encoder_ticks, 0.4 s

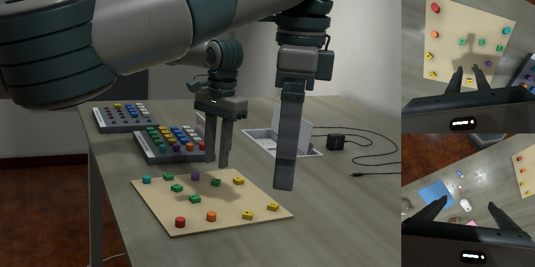R joints 104 44 -87 80 -82 104 -126, 674 -342 282, 0 0 -100, 29 96 0, 128. L joints 81 32 -80 94 83 -96 104, 638 159 91, -1 1 -100, -67 74 1, 34. Torso joints 612. Base. Camera 491 -1001 534, 9 95 -31, 100 -7 5
3233,2550,1054,2963,1116,3228,615,128,2967,2410,1141,3123,2988,953,3227,34,612,0,0,2048

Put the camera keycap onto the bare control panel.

3234,2550,1054,2963,1117,3229,615,128,2964,2218,1136,2918,2946,969,3453,34,611,0,0,2048
